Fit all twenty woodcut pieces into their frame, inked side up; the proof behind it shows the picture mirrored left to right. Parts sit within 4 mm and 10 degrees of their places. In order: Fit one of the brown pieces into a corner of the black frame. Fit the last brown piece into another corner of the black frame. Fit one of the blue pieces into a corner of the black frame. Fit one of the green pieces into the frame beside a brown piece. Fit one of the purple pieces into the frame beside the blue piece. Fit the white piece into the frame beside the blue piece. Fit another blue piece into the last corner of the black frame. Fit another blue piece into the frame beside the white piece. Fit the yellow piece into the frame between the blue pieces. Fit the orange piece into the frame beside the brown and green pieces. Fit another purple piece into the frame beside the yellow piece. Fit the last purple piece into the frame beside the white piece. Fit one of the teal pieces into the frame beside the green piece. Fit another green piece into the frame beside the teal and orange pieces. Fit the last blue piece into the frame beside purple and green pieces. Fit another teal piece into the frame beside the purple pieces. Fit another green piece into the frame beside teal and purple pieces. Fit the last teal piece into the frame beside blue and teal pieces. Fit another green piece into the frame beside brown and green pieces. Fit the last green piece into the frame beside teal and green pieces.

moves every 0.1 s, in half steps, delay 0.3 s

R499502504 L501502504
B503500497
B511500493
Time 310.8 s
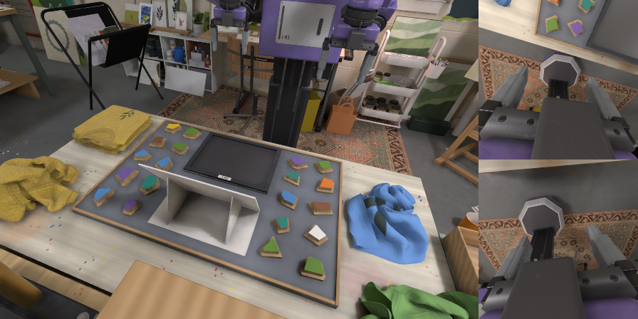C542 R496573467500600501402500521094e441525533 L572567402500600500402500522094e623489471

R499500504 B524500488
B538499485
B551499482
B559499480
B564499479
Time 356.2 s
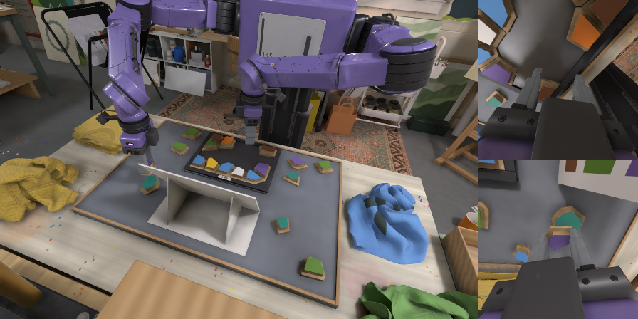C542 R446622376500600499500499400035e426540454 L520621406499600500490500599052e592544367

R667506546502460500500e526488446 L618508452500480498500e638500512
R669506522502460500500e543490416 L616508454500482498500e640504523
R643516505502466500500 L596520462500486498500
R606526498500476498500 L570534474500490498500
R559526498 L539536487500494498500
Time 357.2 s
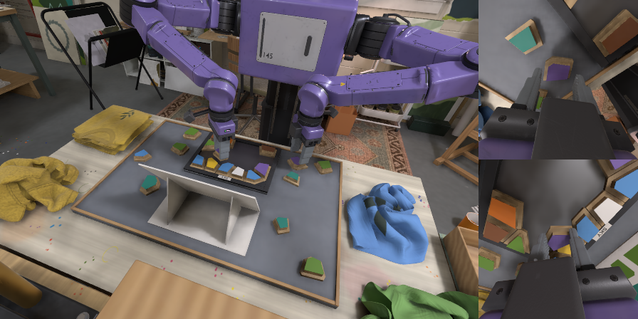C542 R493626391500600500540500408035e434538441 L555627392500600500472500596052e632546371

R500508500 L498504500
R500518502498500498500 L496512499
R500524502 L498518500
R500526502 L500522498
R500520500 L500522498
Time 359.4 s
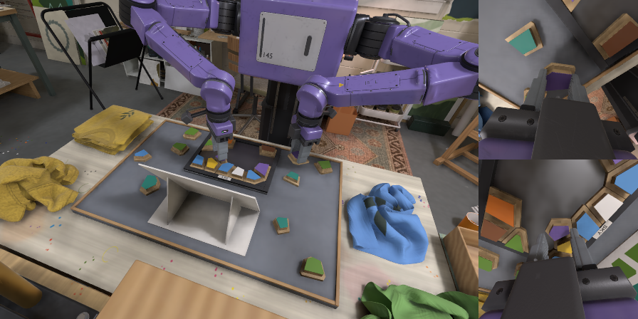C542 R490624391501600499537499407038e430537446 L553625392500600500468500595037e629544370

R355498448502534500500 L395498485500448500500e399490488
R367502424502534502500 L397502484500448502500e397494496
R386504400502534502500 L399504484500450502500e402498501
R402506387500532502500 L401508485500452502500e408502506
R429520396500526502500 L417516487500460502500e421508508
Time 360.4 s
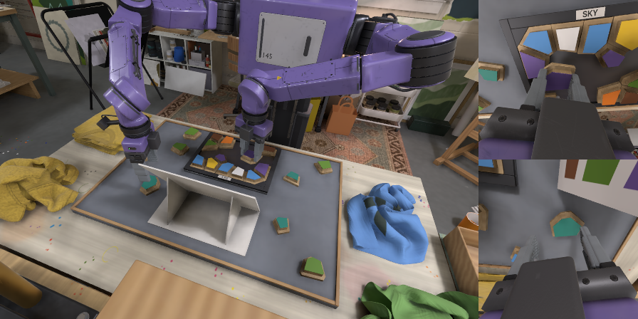C542 R442626366501600501495501400068e431543444 L514625386501600500417500556037e590542367

hold
R502506500 L500510500500502500500
R502514500500498500500 L500522502500504500500
R502520500 L500528502
R500522500 L500526500
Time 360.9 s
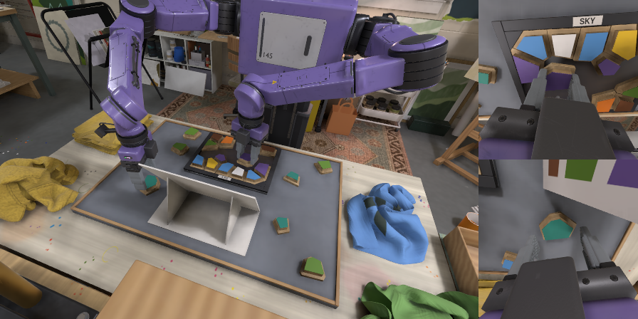C542 R442627364500600500493500400068e432544443 L513626386500600500416500554037e590543367

R500522500 L500518498
R500522500 L500514498
R502518500 L501508496
R500512500 L501506496500498500500
L499502494
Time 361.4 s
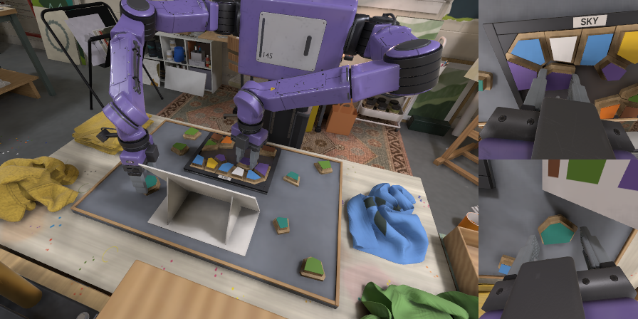C542 R442632364500600500494500400068e432546441 L513631386500600500417500555037e589545367

R500502500500500500483 L501504496500498500503
hold
hold
R500500500500500500497
hold
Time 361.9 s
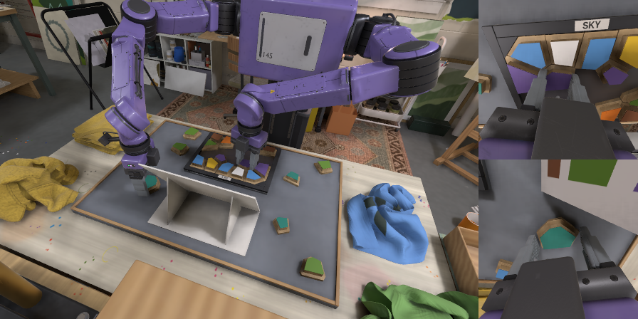C542 R442634364500600500494500400053e432547441 L513632385500600500416500554040e589546367

hold
R500496500 L500496500
R500478500 L500478500e506494499
R502458502500502500500e494482509 L500458498
R506440511500508500500e489474518 L511448486500496500500
R515438527500520500500e482468533 L529450464500492500500
R529452552500540500500 L554462424500482500500
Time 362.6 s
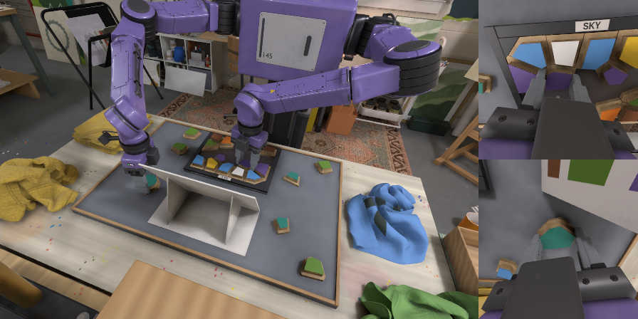C542 R442631364500600500494500400053e432545442 L513629385500600500416500554040e590545367

R546472573500558500500 L579478386500474500516e595488492
R560488586502570500500 L590490360500468500500e600500495
R570494588502574500500 L592494348500464498500e589508500
R576498585502576500500 L583496342500464498500
R581500579500576498500 L575500341500464498500
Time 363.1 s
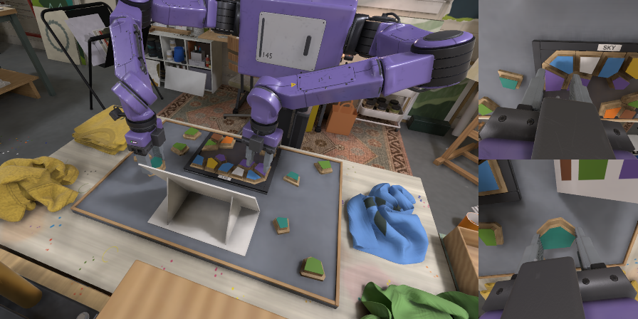C542 R449622375500600499464499407053e427537451 L525622368499600500409499542056e605541366

R587502572500576498500e504470511 L567502337498466500500e522514500
R592504565502576498500e509472497 L560504334498466500500e502522498
R596508556502576498500e518472481 L552506334498466500500e476528496
R593510547502572498500e526468468 L540510341498466500500e452532496
R575520534500556498500e524480466 L529524373498474500500
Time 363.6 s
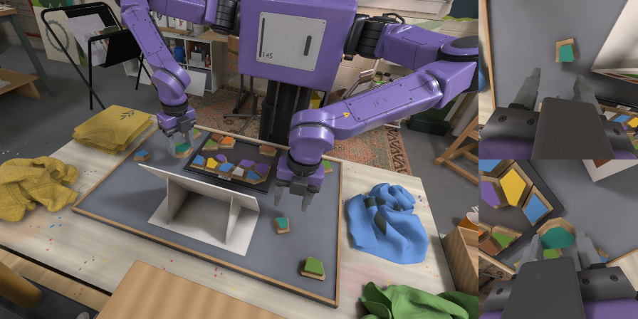C542 R466621392499600499420499441053e427530456 L541622333500600501401500517056e614543366

R551526523500538500500e520494467 L516536411498482500500
R526524513500520500500 L506532454
hold
R504502501500502498500
hold
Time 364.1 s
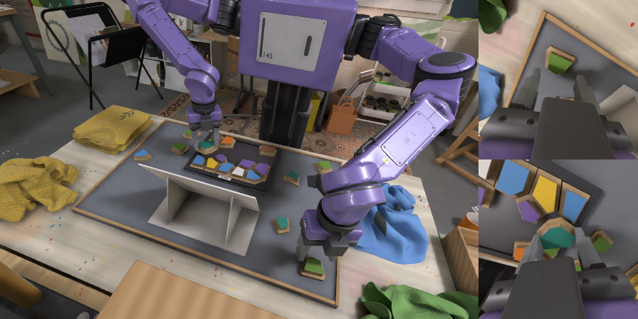C542 R481626399499600500403499476053e431526450 L548627308500600501400500499056e605551366

hold
R500510500 L496508499
R500520498 L496516499
R500528500 L496522499500498500500
R502526500 L498522500
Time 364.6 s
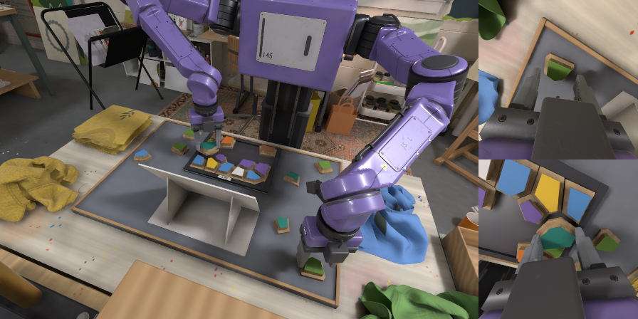C542 R482626399500600500403500477053e431527449 L548627307500600500400500499056e604551366

R500520500 L500522500
R500512500 L500522500
R498508500 L500518500
L498512500
R498504500 L500506500
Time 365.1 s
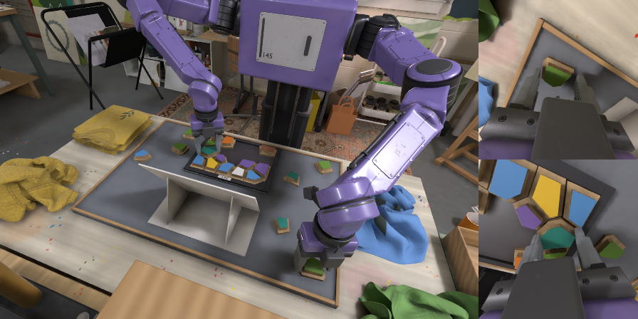C542 R482631399500600500403500477053e432529447 L547632307500600500400500498056e602554366

R498502500498500500503 L500502500500500500483
hold
R500502500
L500500500500500500497
R500496500 L500496500
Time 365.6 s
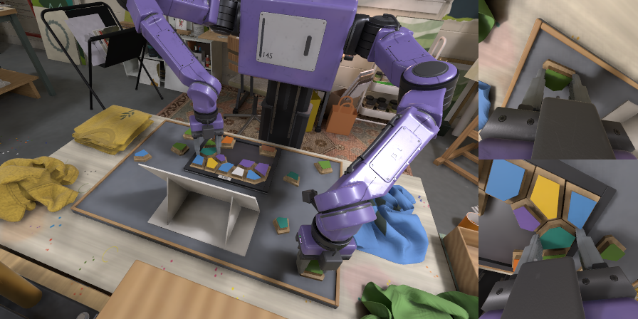C542 R481632399500600499403500477056e432529447 L547634307500600500400500498041e602554366

R500478500 L500478500
R498458500e495482519 L499458504498502500500
R490448500500494500500e491482527 L495440519498514502500
R478450500500484500500e485488536 L488436543500534502500
R451466499502466500500e476502546 L475452583502568500500e549472501
R427480497502448500492e468518555 L460474621502598498500e546484502
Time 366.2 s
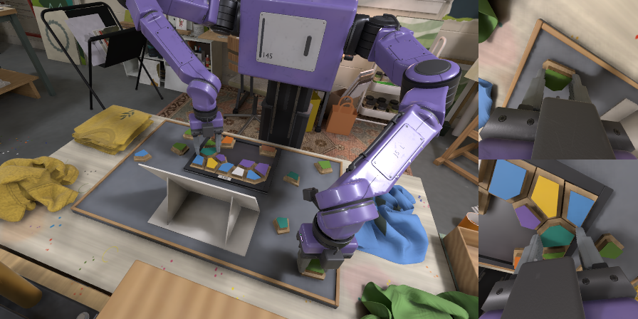C542 R481628399500600499403500477056e431527450 L547630307500600500400500498041e604551366

R411490496502438500500 L446488645500620498500e534494502
R405494495500434500500 L440494654500628500500e520496502
R405496495500434500500 L434496655500630500500e502502500
R405498495500434500500 L434498655502628500500e484506499
R407500496500434502500e482528546 L428498652502628500500e464512500
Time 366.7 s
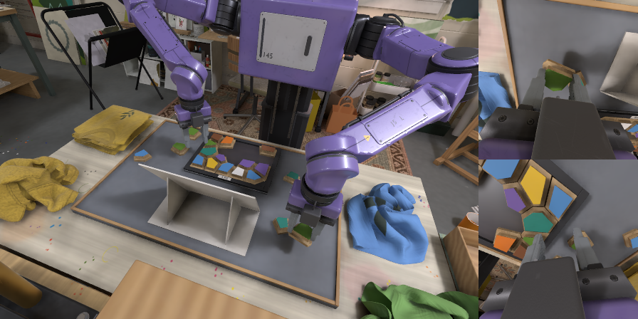C542 R468622398500600500415500447048e424530461 L540622328500600499417500556041e613547366

R407502496500434502500 L425500647502628498500e448516497
R407502496500434502500 L419500646502630500500e429518498
R405506495500434500500e495514519 L415504645500630500500e418526502
R408506494500436500500e495518519 L414504641500628500500e409530510
R414508495500438500500e495520515 L410504638500626500500e395532518
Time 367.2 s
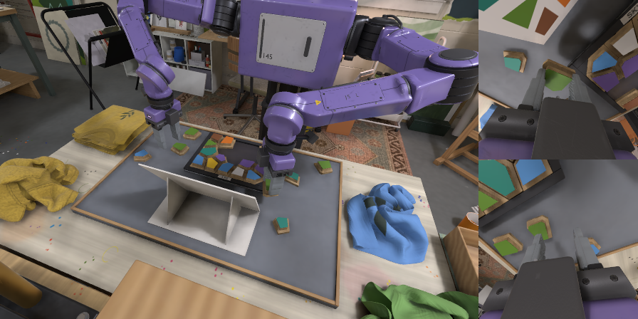C542 R448621397500600500451500413048e420536471 L525621361500600500499500600041e605549366

R431522498500452502500 L410504632502624500500e390534525
R454534498500466502500 L409506622502618500500e395534532
R476532498500482502500 L428516597502594500500e413536533
L450526566500564502500e436534529
L476524534500534502500
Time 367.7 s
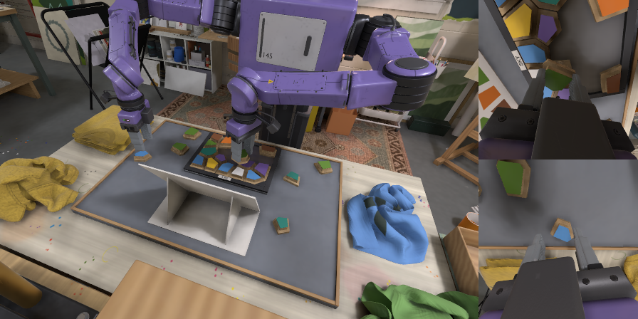C542 R430624396501600501492501400048e419541474 L505622391500600500582499558041e583555369

hold
R502498500
hold
hold
R498508500 L500510498
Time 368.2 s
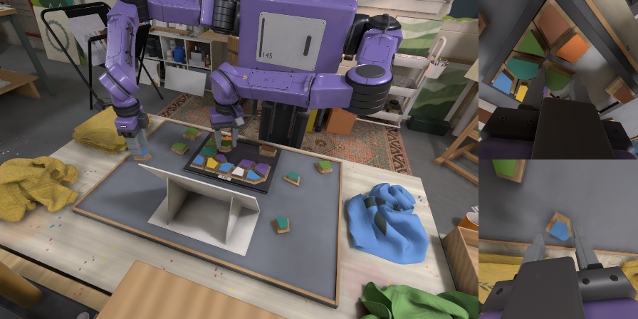C542 R428627396500600501498501400048e419541473 L496626402500600500597500523041e575560373

R498514500498500500500 L502520498
R498520500 L504528499
R500520500 L502526498
R500522500 L500520500
R500522500 L498512500
